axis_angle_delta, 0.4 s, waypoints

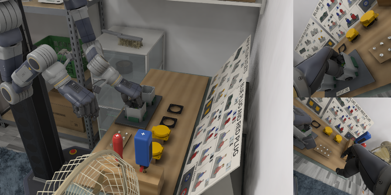R 369 -255 174, 0 0 -100, 100 -1 0, 26, tips 15 18 124, 15 75 125, 6 43 74, -10 41 66, -21 39 60. L 461 -30 69, 14 15 -98, -99 1 -14, 3, tips 15 -35 124, 16 -59 125, 6 -45 63, -10 -42 56, -22 -42 51. Base. Camera 806 -897 743, -27 79 -55, 95 31 -1

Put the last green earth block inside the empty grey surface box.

right position: 0.0 0.0 0.0; gripper: 2.6; thumb: 0.0 0.0 0.0; index: 0.0 0.0 0.0; middle: 0.0 0.0 0.0; ring: 0.0 0.0 0.0; little: 0.0 0.0 0.0
left position: -0.1 0.1 -0.2; rotation: -1.00 0.02 -0.02 2.0; gripper: 0.0; thumb: 0.2 -0.5 -0.1; index: 0.0 0.5 -0.1; middle: 0.0 0.1 0.1; ring: 0.0 0.0 0.1; little: 0.1 0.1 0.1
base: 0.0 0.0 0.0
